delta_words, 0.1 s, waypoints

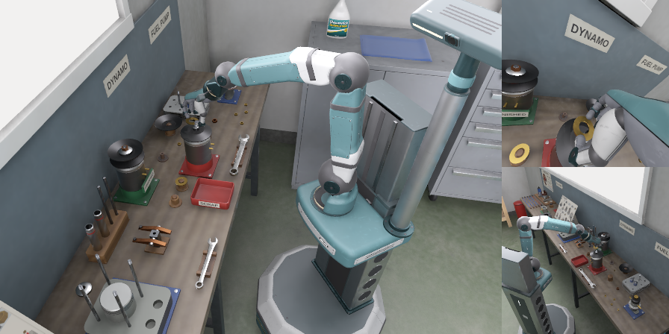R -186 777 1042, -18 97 -19, -68 1 73, 22, tips 17 21 107, 17 71 108, 6 45 64. Base. Camera 986, 1 68 73, 100 -1 0

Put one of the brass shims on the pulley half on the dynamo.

R right 6 down 7 away 17 cw 2 close 15t500505498i501495499m500500500 B500500500
